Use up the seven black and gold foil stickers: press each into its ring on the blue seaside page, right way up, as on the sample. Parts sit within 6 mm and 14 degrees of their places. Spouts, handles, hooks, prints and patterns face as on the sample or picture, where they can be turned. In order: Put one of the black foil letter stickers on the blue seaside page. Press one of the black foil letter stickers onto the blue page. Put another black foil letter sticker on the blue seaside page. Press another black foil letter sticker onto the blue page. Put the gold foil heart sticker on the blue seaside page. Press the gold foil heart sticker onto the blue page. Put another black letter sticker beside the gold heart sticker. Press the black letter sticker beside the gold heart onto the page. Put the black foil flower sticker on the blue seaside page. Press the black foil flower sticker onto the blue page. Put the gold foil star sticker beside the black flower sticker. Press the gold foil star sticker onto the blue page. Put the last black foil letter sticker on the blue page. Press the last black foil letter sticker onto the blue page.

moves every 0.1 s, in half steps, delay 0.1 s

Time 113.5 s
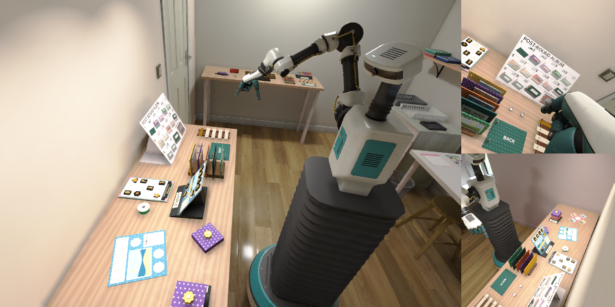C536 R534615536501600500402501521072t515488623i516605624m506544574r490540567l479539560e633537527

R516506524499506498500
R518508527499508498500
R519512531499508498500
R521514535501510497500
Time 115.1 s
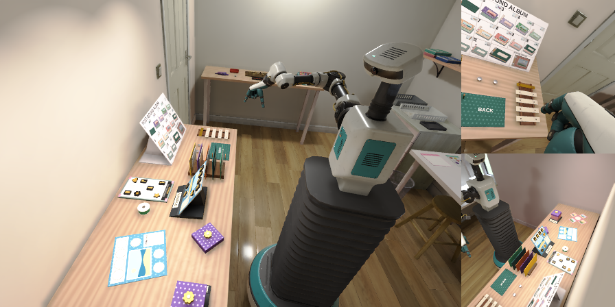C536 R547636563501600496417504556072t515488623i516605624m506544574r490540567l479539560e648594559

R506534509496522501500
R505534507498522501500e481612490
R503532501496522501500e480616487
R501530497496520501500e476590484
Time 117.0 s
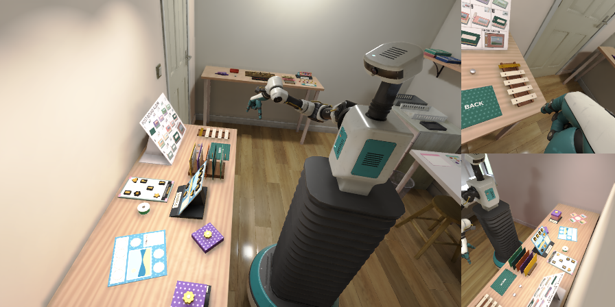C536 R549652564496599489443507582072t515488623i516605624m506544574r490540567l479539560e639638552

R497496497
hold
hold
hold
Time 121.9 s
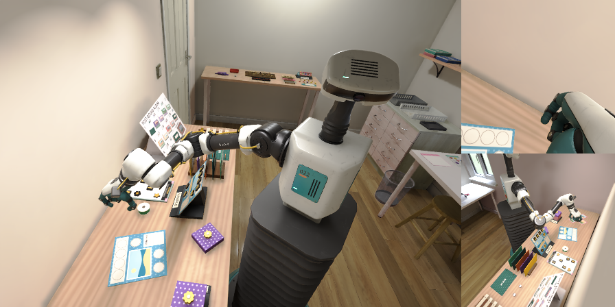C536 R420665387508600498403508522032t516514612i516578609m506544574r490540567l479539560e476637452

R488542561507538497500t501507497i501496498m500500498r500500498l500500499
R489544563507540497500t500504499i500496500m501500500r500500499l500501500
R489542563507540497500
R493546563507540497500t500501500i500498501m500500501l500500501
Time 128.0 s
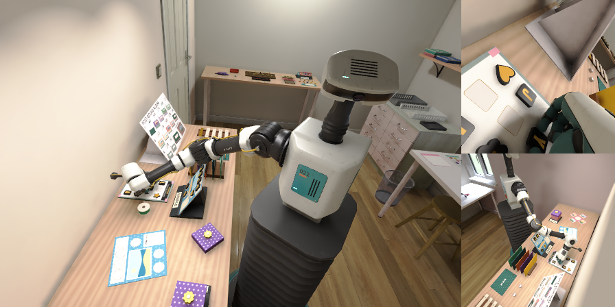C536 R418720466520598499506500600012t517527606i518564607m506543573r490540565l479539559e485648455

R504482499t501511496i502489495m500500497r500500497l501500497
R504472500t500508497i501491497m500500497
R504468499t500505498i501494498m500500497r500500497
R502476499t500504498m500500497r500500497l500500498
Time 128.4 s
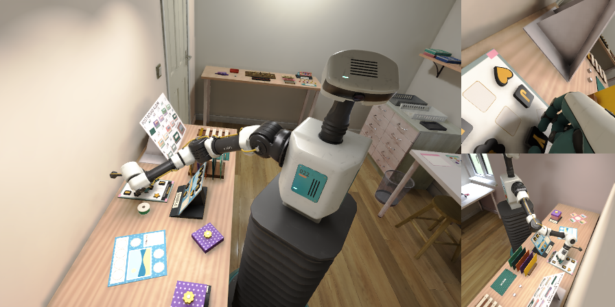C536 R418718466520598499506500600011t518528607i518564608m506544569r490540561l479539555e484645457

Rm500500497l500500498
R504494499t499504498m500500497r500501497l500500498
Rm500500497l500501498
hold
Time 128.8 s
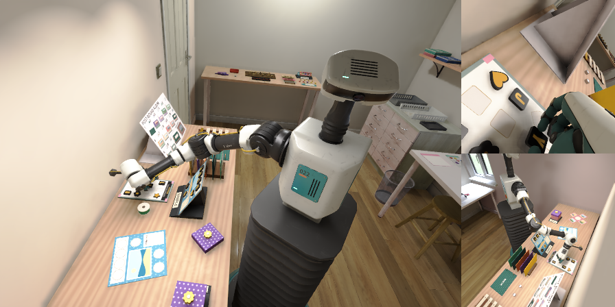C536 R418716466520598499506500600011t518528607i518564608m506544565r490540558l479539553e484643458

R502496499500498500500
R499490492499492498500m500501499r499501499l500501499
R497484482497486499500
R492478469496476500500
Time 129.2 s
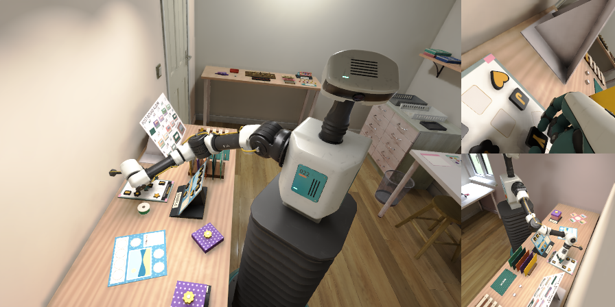C536 R418715466521598499504500600011t517528607i518564608m506544563r490541557l479540551e484642459

R491474461494466500500m500501500r500502499l500501500
R488472455493462499500
R488474453495460498500
R486478454495460498500
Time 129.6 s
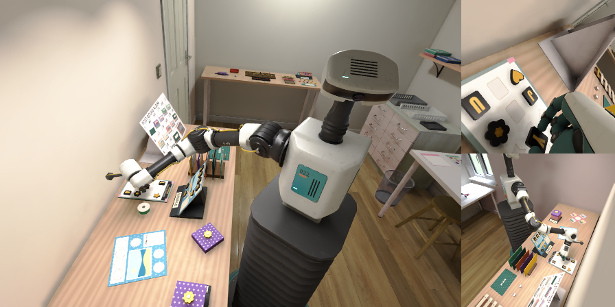C536 R415711459522598500483504599012t517528607i518564608m506545563r490543556l478542551e483637462

R487482456495460498500
R487482458495460498500
R488486460497460497500
R488488460497460497500
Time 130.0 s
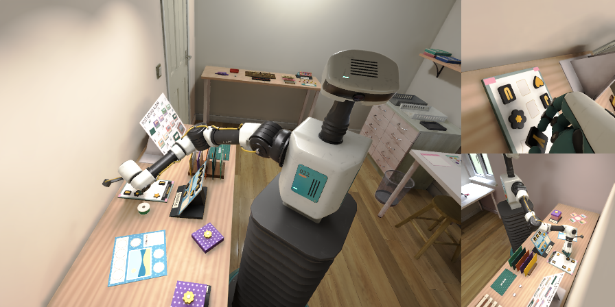C536 R412708450523597503457508590012t517528607i518564608m506545563r490543556l478542551e482634463

R488492460497460497500
R489492461497460499500
R489494461497460499500
R489496461497460499500
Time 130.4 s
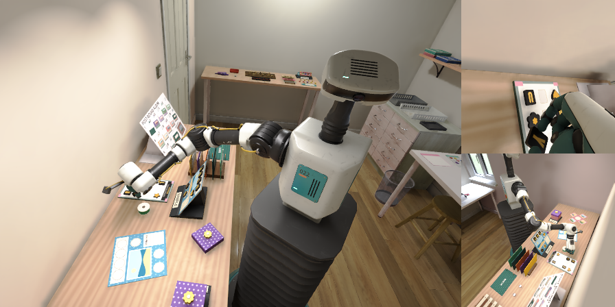C536 R409707443524597507434510574012t517528607i518564608m506545563r490543556l478542551e482635463

R489498461497458499500
R490498463499458498500
R490500465499460498500
R490500465499460498500
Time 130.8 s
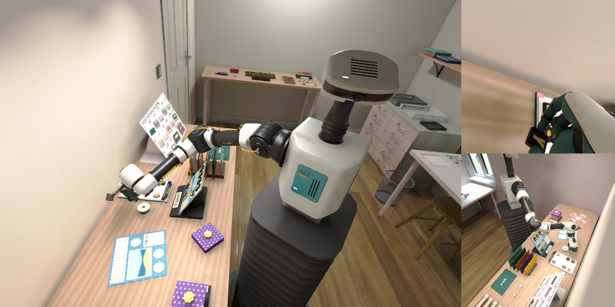C536 R407707435522597513416512552012t517528607i518564608m506545563r490543556l478542551e483637462

R490502465499460498500
R492502464500460500500
R490504465498460501500
R492504464498460501500
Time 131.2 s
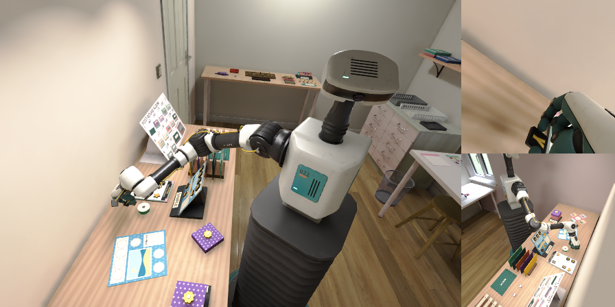C536 R404708429519596519405514527012t517528607i518564608m506545563r490543556l478542551e484641460

R493504466500460500500
R493504466500460500500
R494504468500460500500
R494504468498460501500
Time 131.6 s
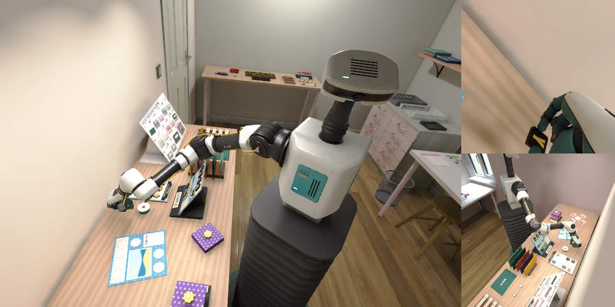C536 R402709422513596523401514500012t517528607i518564608m506545563r490543556l478542551e485644459

R495504467498458501500
R496504469500460500500
R498504468500460500500
R498504468499460503500
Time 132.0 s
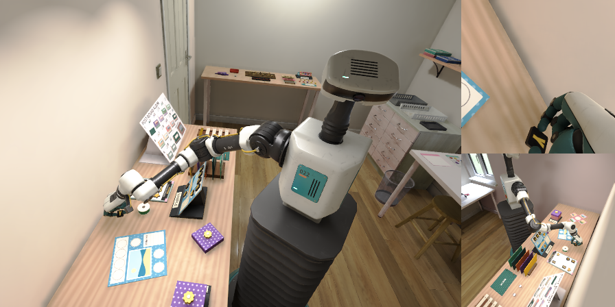C536 R400711416506596526405514472012t517528607i518564608m506545563r490543556l478542551e485646457

R499504470499460503500t500504497i500495498
R501502471498460501500
R501502471498460501500
R501500471499460503500
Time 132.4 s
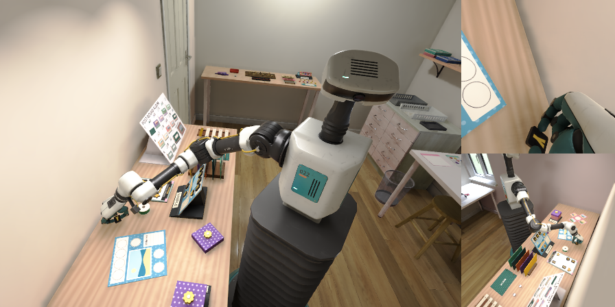C536 R399712410499597526417513446012t518528607i518564608m506545563r490543556l478542551e486647456

R503502471498460501500
R506502472498460501500
R507500474496460501500
R507500475496462501500
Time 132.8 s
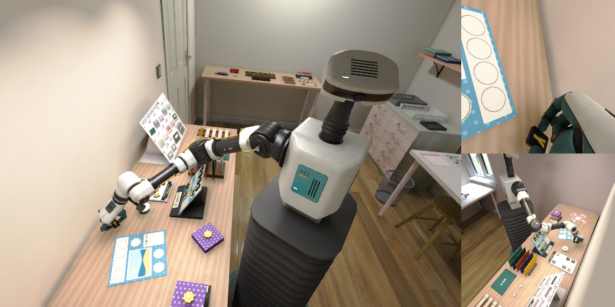C536 R399713404491597523435512425012t518528607i517565608m506545563r490543556l478542551e485648455

R507498475496462501500
R512500476498464501500
R513498478496464501500
R513498478496464501500
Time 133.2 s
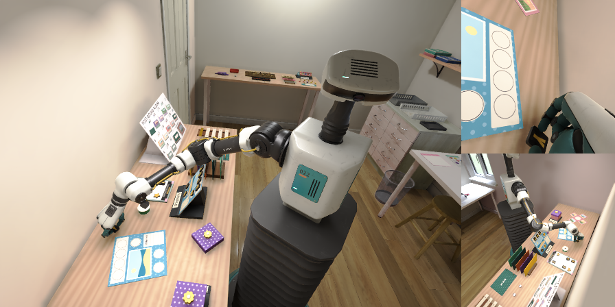C536 R400714399484597518456510411012t518528607i517565608m506545563r490543556l478542551e484648453

R513498480496464501500
R515500479496464500500
R518502480496464500500
R520502481496464500500
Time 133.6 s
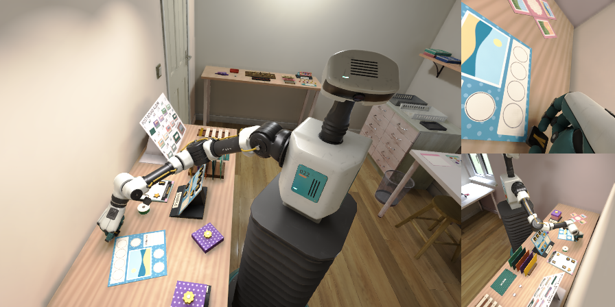C536 R402714395480597511480507402012t518528607i517565608m506545563r490543556l478542551e482647452

R520504481496464500500
R523506482495462498500
R525508481495462498500
R524508486495466498500
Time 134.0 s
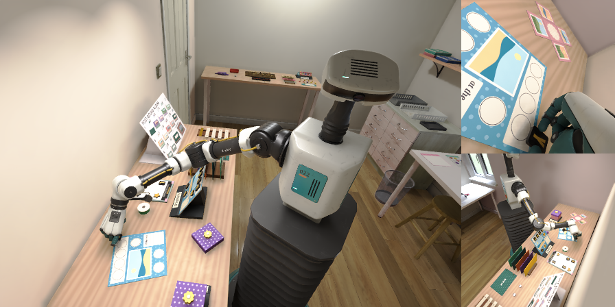C536 R406716391479598502505503400012t518528607i517565608m506545563r490543556l478542551e481648449

R522510489496474500500
R514504492497484499500
R507500497
hold
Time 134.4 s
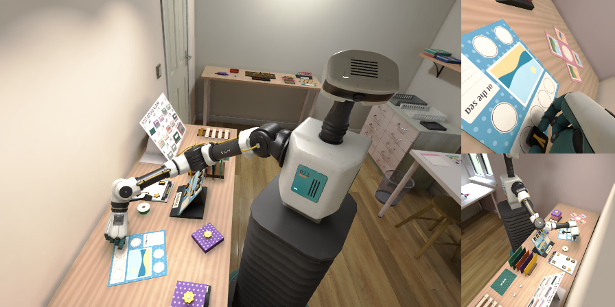C536 R409718388480598495524500403012t518528607i517565608m506545563r490543556l478542551e481650445

hold
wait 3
R503498501
hold
hold
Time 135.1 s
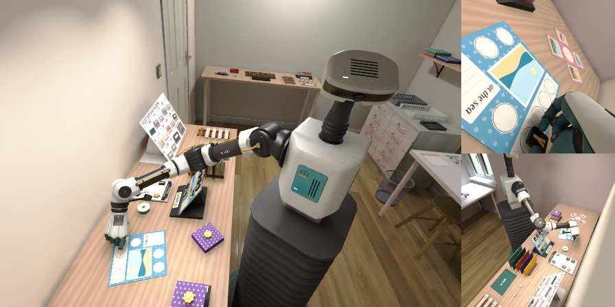C536 R410719388480598495524500403012t518528607i517565608m506545563r490543556l478542551e481650445

R502496499
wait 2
R504502499
R504512500498498501500
R504516500
R504512499i501493497
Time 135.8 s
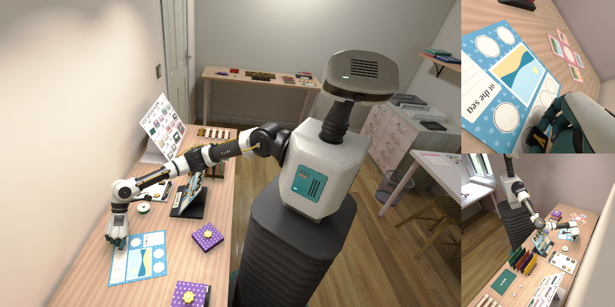C536 R410720388480598495525500403012t518528607i517565608m506545563r490543556l478542551e481651444

R502506499
hold
Rt499505498i501492497
Rt500506497i502491496
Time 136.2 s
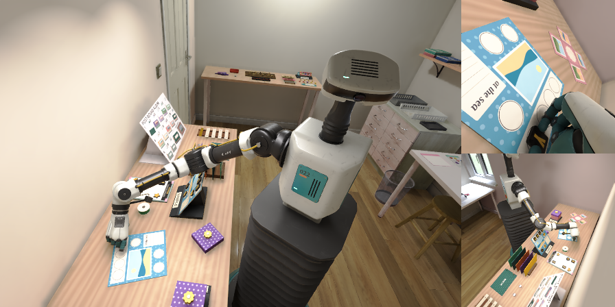C536 R410722388480598494525499403012t518528606i517565608m506545563r490543556l478542551e481652443

Rt500507497i502490496
Rt499505498i501493497
R504500500t500501500i500498500
R504496500t500498500i500501500
R502486499t500496500i500504500
R500480504t499495501i499505500
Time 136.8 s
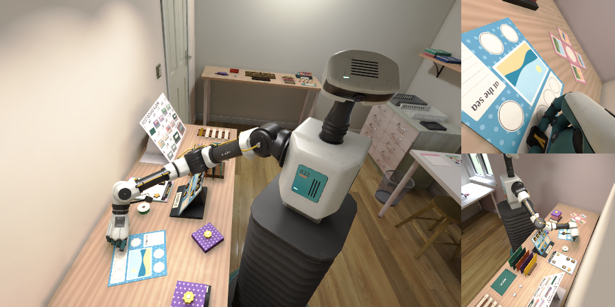C536 R410721388480598494525499403013t518527606i518565608m506545563r490543556l478542551e481652443

R495482519t499497500m500499502r500499501l500499501
R491490532m500499505r500499502l500500503
R494500524m500500506r500498506l500499504
R497506510m500500506r500499504l501497504
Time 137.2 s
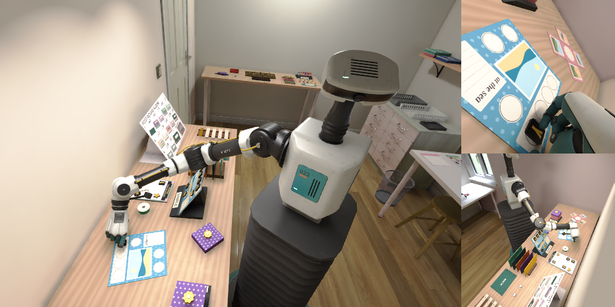C536 R408719392480598494525500403018t517524607i517570608m506544566r490542557l478541553e480649445

R503512501m500500506l501498505
R502512499m500499505r500498503
Rr500498503
Rr500499503l500500502
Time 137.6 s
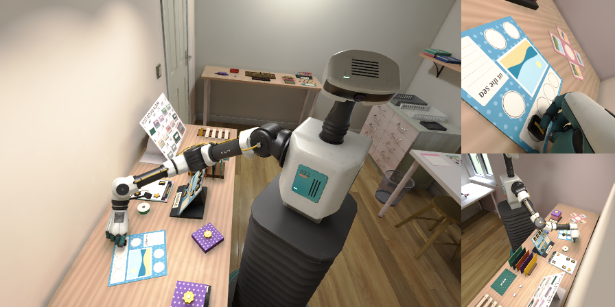C536 R408721392480598494525499403018t517524606i517569606m506544573r490540562l478539558e480650444

Ri499502502
Rr500501501
Ri499503503r500501501
R505498502r500501501
R505484502i499503504
R501480502503506501500
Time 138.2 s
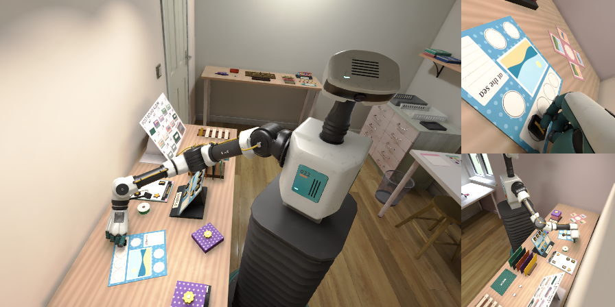C536 R408721393480598494525499403018t517524606i517570606m506544574r490540565l478539559e480650444

R496482501503516501500
R493486505504526499500i500499499
R490486508503534497500i500498498r500500501
R489486509504538499500
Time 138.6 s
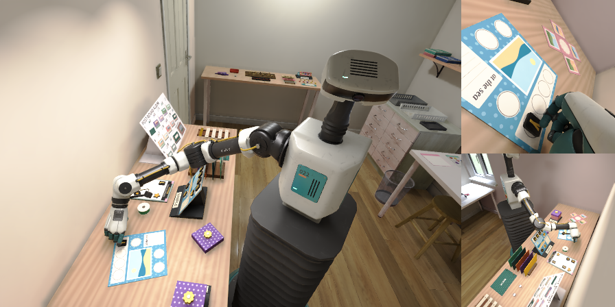C536 R407718394480598497516501401019t517524606i516572609m506544574r490540565l478539560e480647448

R489490509502540499500i500499499
R489490509502538499500
R489488511501538497500
R492488512501536497500
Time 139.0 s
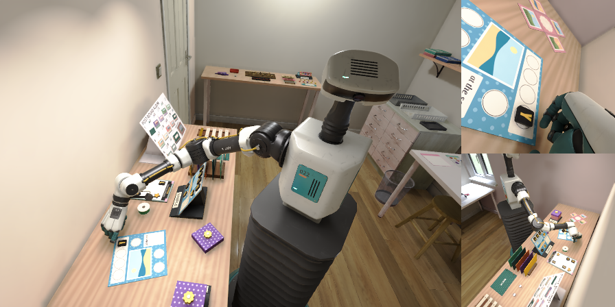C536 R404716396482598504489502401018t517524606i517570608m506544574r490540566l478539560e482645453

R494490511501534497500
R494492511501534497500
R493492514501534497500
R494492513501534497500
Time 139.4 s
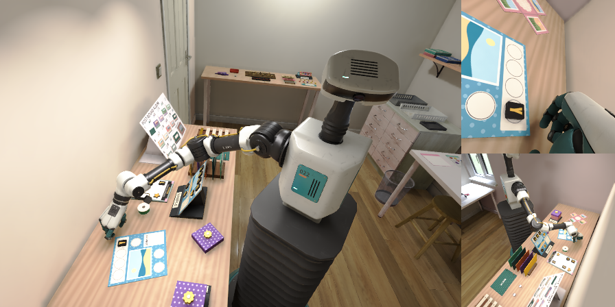C536 R402715399486599509465503406018t517524606i517570608m506544574r490540566l478539560e483644456

R494492513499534498500
R495494515499536498500
R496492517499536498500
R496492517501536497500
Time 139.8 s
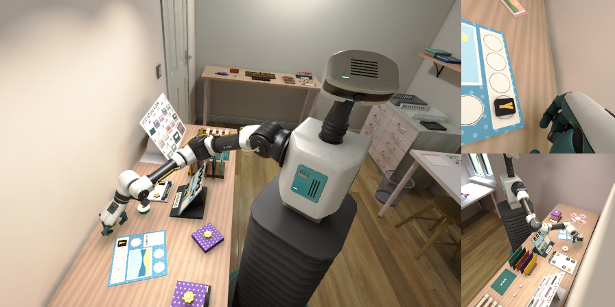C536 R401714402490599511444504417018t517524606i517570608m506544574r490540566l478539560e484644458

R496492517499536498500
R497494519499536496500
R497496520499538496500
R498494522499540498500
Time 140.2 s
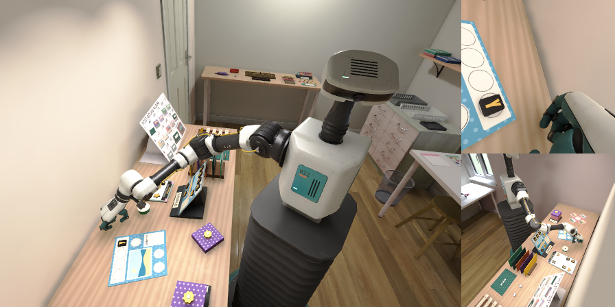C536 R400713406495599513425505433018t517524606i517570608m506544574r490540566l478539560e485644459

R501494523499540498500
R500494526499542498500
R500496526497542497500
R500496526497542497500
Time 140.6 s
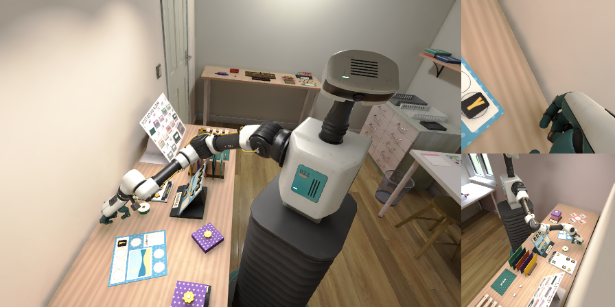C536 R399713410500599513410506456018t517524606i517570608m506544574r490540566l478539560e486643460

R500494528497542499500
R502496527497542499500
R503496529497542499500
R504496531497542499500
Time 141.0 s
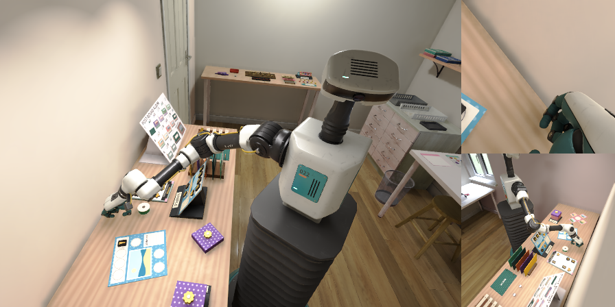C536 R399713416505599509401506484018t517524606i517570608m506544574r490540566l478539560e486643461

R504494531497542499500
R505494533498542501500
R505496533498542501500
R507496534498542501500
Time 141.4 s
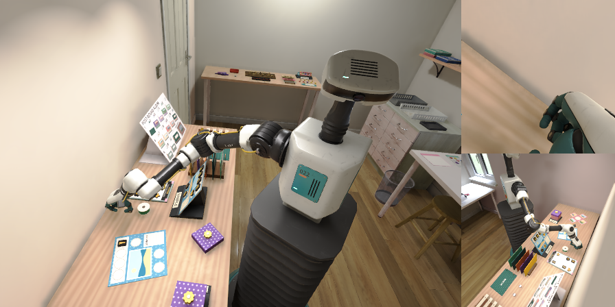C536 R400713422508600505401507514018t517524606i517570608m506544574r490540566l478539560e486642462

R507496534498542501500
R508494536498540501500
R507496538496542501500
R508496540496542501500
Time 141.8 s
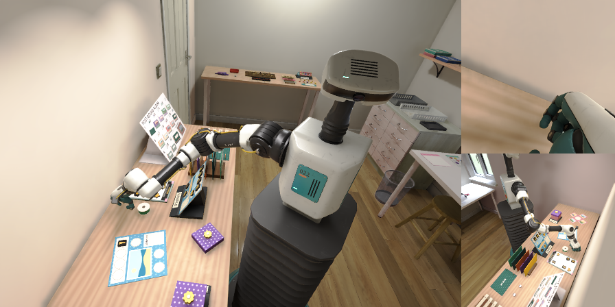C536 R401713429508600501409507541018t517524606i517570608m506544574r490540566l478539560e486641463

R508496540497542503500
R510494541499540503500
R511496543499540503500
R509496544499542503500
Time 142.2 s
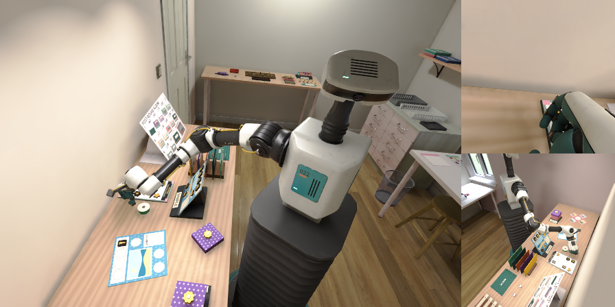C536 R402713437505600496425507565018t517524606i517570608m506544574r490540566l478539560e485637464

R510496546499542503500
R510496548500542504500
R510494552500542504500
R511494554500542504500
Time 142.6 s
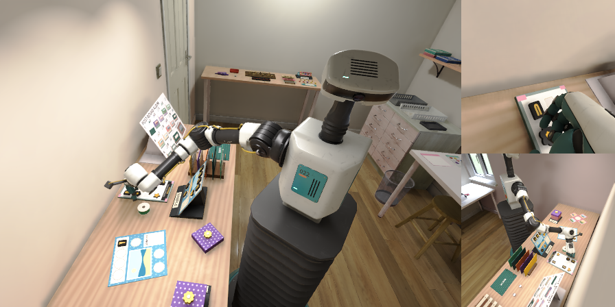C536 R403713446502600494446506584018t517524606i517570608m506544574r490540566l478539560e484634465

R510496556501540504500
R509498561501542504500
R511500565502542506500
R512502573504542505500
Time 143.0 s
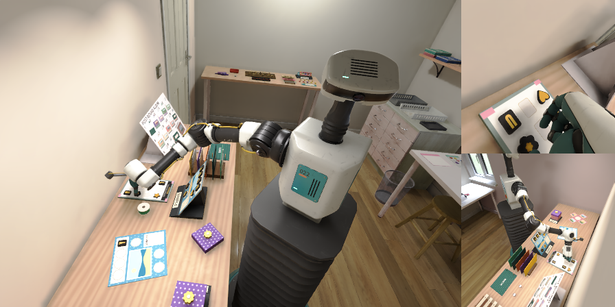C536 R404713458497600494473505596018t517524606i517570608m506544574r490540566l478539560e483632466

R511508582504540505500
R511512575504534505500
R508514563506526504500
R507510538505516502500
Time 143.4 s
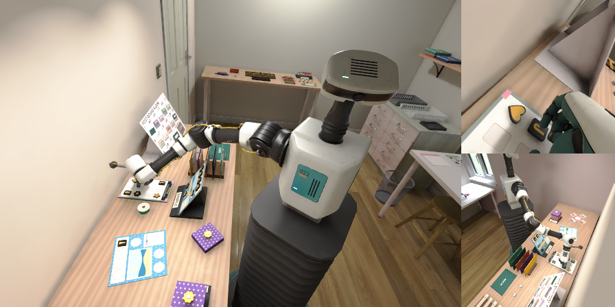C536 R406715473492600498500502600018t517524606i517570608m506544574r490540566l478539560e484634465

R506502515
hold
hold
hold
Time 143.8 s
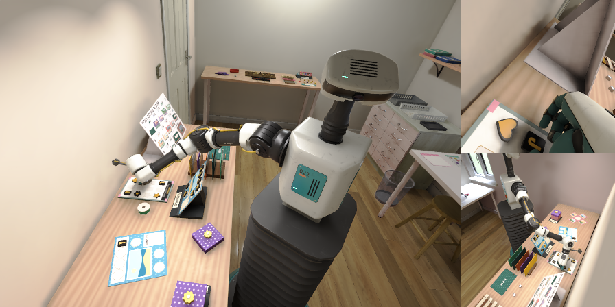C536 R406717478492600501507500600018t517524606i517570608m506544574r490540566l478539560e485638464

hold
hold
R503494497
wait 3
R506504500
R506516500500498500500
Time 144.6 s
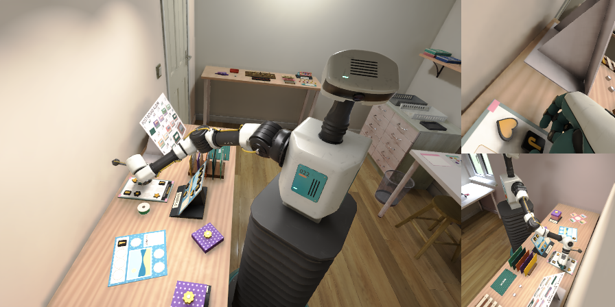C536 R406717478491600501507500600018t517524606i517570608m506544574r490540566l478539560e485638464

R506518500
R504510499
R503502497
hold
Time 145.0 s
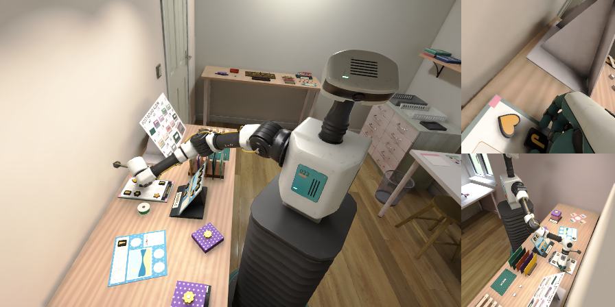C536 R407720478492600501506500600018t517524606i517570608m506544574r490540566l478539560e486642462

hold
hold
Rt501504500i501495500
R504494499
Rt501504500i501495500
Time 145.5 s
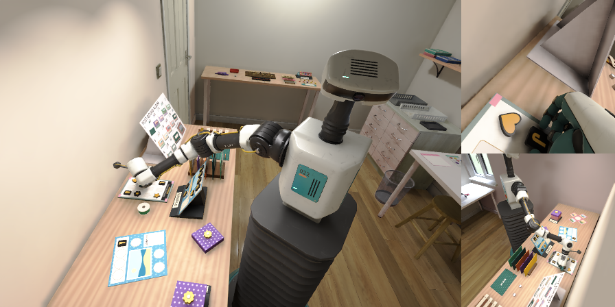C536 R407721478492600501506500600016t517525606i517568608m506544574r490540566l478539560e486643461

Rt500503500i500495500
Rt499497500i500495500
Rt500499499i500499499
Rt500504498i501496498m500500498r500500498l501500498
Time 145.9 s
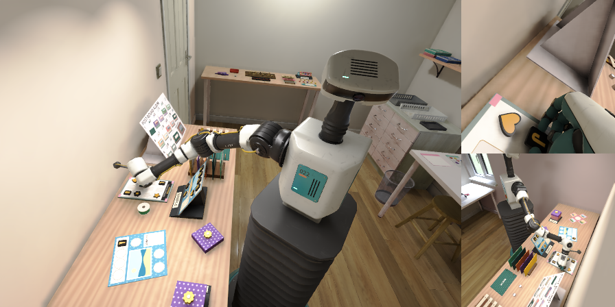C536 R407721478492600501506500600013t517526607i518564608m506544574r490540566l478539560e486642462

Rt501509497i502492496m500500497r500500497
R504492499t501510497i502491496m500500497l501501497
R502486499t501511496i502489495m500500497r500500497
R502478499i502488495m500500497r500500497l501500498
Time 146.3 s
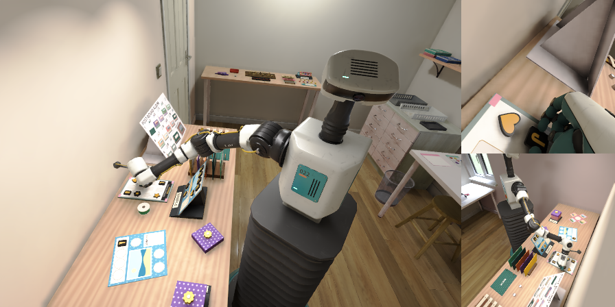C536 R407720478492600501506500600011t518527607i518564608m506544571r490540563l479540557e486642462

R502468499m500500497r500500497l500500498
R504468499m500500497r500500497l500500498
hold
Rm500500497r500501497l500501498
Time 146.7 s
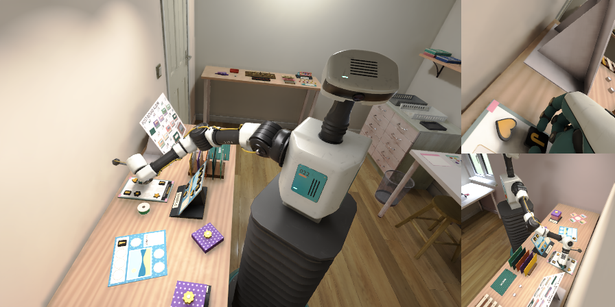C536 R406716478491600501506500600011t518528607i519564608m506544567r490540560l479540554e485636465

hold
hold
R500488483498492501500m500501498r499501498l500501498
R496482463497482499500
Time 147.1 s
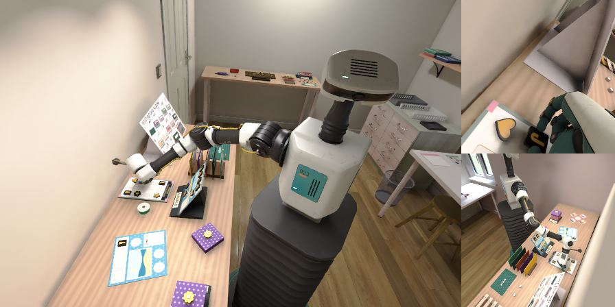C536 R406716478492600500505500600011t518528607i519564608m506544565r490541558l479541553e484635465

R492480443497470497500
R492486432496464495500r500502499
R491490430495460498500
R491494430495458498500
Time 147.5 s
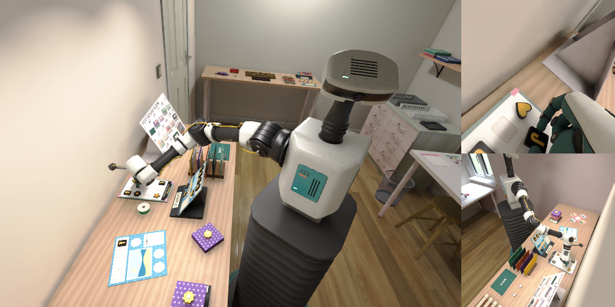C536 R404714467494600496485503599011t518528607i519564608m506545563r490543556l478542551e483631466

R491496435497458499500
R491496435499458498500
R492496438499458498500
R494496438497458499500
